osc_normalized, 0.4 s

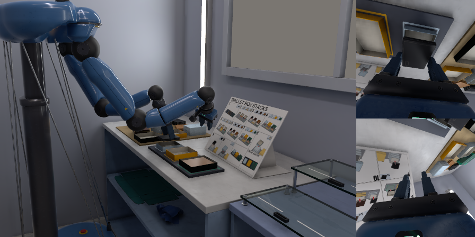R 626 -278 139, 35 55 -76, -52 79 33, 33. L 475 -172 83, 31 0 -95, 1 100 0, 68. Base. Camera -192 -1632 513, 43 88 -21, 90 -44 1

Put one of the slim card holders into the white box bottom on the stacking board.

[0.000, 0.000, 0.000, 0.000, 0.000, 0.000, 0.31, 0.006, 0.009, -0.152, 0.000, 0.001, 0.014, -0.26, 0.000, 0.000, -0.001]
